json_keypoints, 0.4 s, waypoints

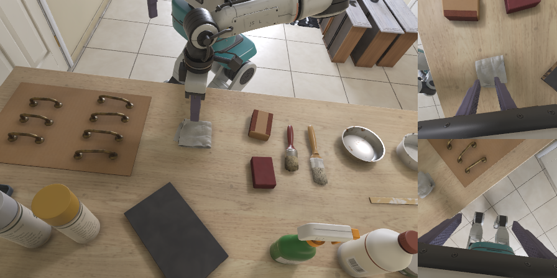R 365 70 250, 0 0 -100, 0 -100 0, 128. L 411 396 99, 0 0 -100, 71 70 0, 36. Camera 728 748 666, -41 -37 -83, -75 65 8
{"right": {"points": [365.3, 69.6, 370.4, 365.5, 143.7, 250.4, 365.4, -4.3, 250.3]}, "left": {"points": [411.2, 395.6, 219.0, 431.4, 415.8, 99.2, 391.6, 376.3, 98.9]}}

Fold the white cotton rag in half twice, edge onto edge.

{"right": {"points": [365.8, 69.8, 370.1, 365.9, 143.9, 250.2, 365.8, -4.1, 250.1]}, "left": {"points": [471.2, 428.8, 182.2, 490.6, 449.3, 62.2, 451.7, 408.8, 62.2]}}
